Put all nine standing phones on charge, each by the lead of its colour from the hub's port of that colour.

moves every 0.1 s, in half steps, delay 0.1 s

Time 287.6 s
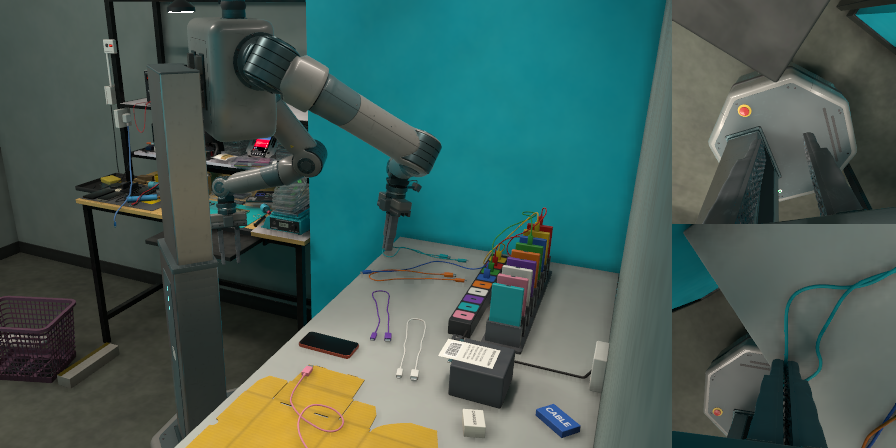C520 R544688714487599494544500410003e554589640 L411715749506597477597500526040e481618739

hold
R498498500500500500522
hold
hold
R499498498
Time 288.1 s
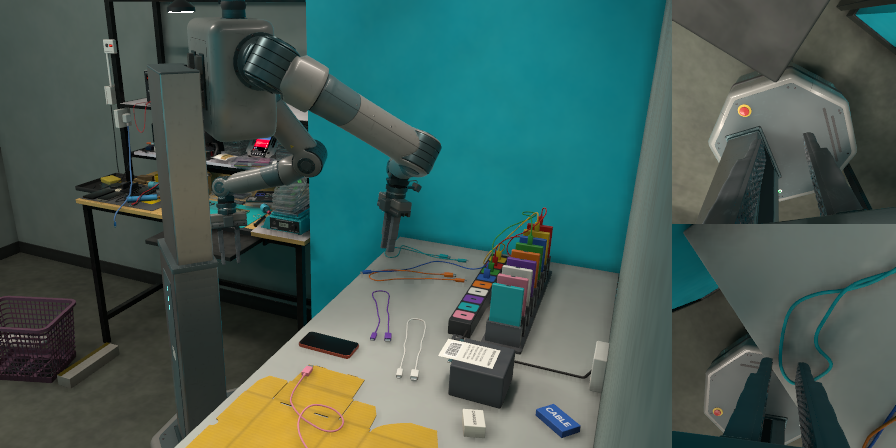C520 R544688714487599494544500410025e554589640 L411715749506597477597500526040e481618739

R500486498
R504464501
R510430500500498500500
R519398498500490500500e535442492
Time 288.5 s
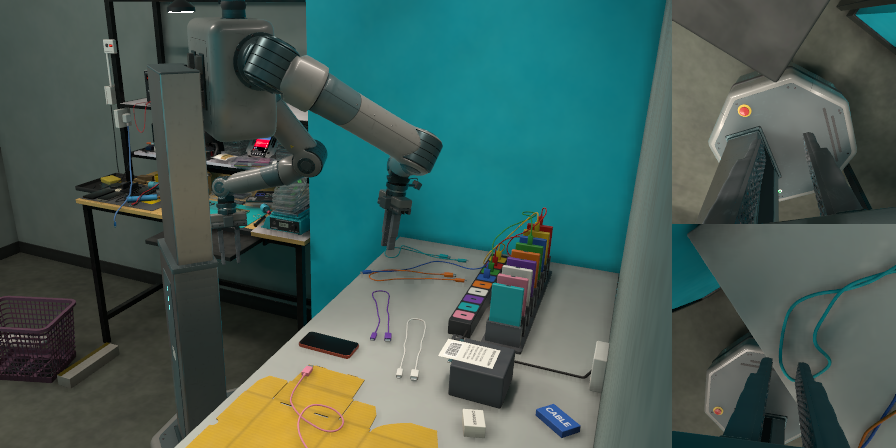C520 R545685714487599494544500410025e555588639 L411715749506597477597500526040e481618739

R534382488500472502500e542426489
R554380474497448503500e544416490
R567396461494428507500e539416491
R573412452494416507500
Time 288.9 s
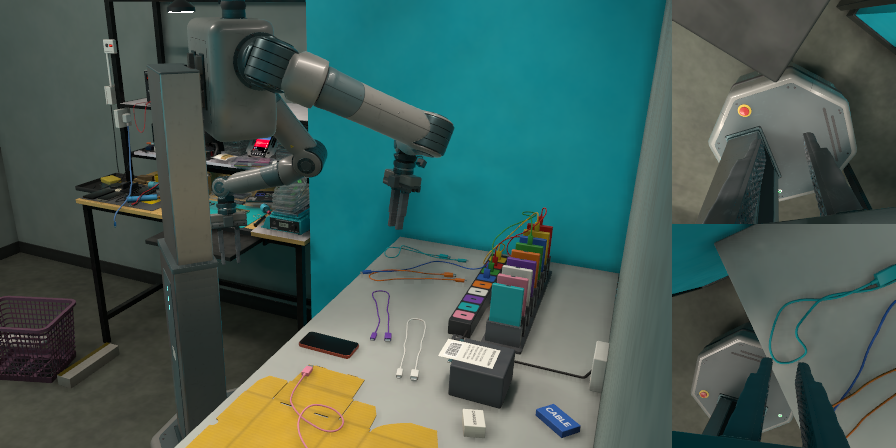C520 R552666712488599491560500420025e562577637 L411715749506597477597500526040e481618739

R574426448492412506500
R575436446493410504500
R568444446493410502500
R562452447494410501500
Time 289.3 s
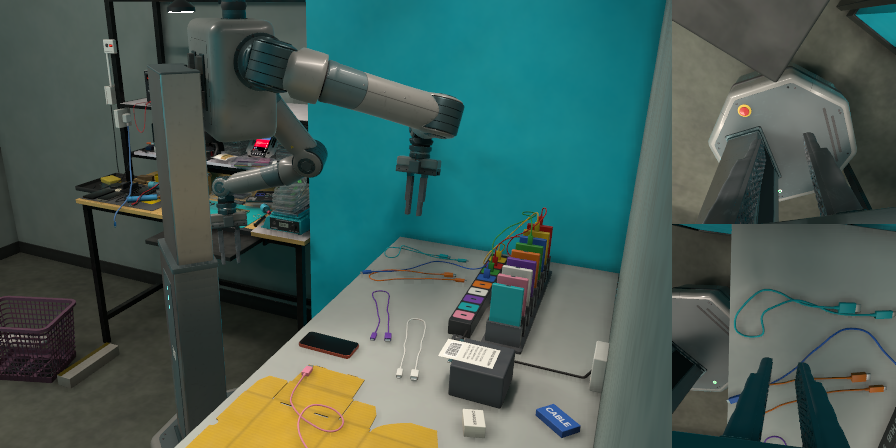C520 R564654704492598482592500460025e567565634 L411715749506597477597500526040e481618739

R552460445494410501500e516450475
R538468443496408499500
R520478441500410500500
R498488438504410501500
